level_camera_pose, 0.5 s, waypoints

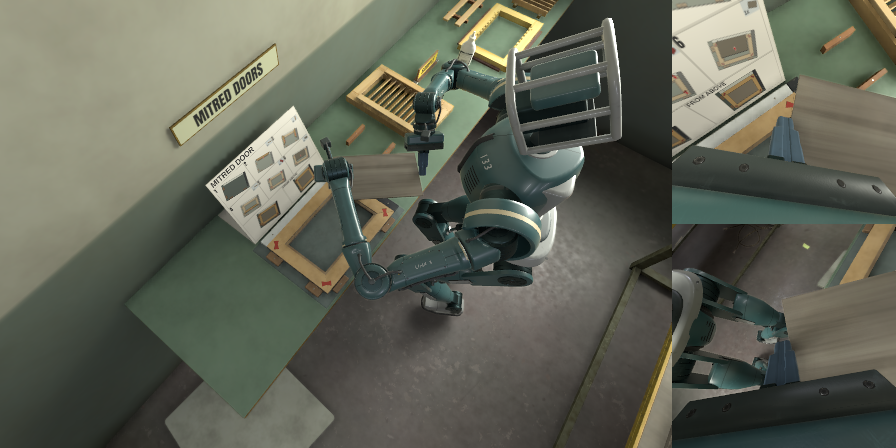R 286 1001 681, 6 79 -61, -100 2 -8, 0. L -2 1000 663, -5 87 50, 100 1 8, 0. Base. Camera 1131, 1 90 44, 100 -1 0
R572750420506579439400502492000 L499750416495587550600501508000 B500500500

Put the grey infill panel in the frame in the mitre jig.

R571750420504579439400500493000 L501750416496587550600500507000 B490445663
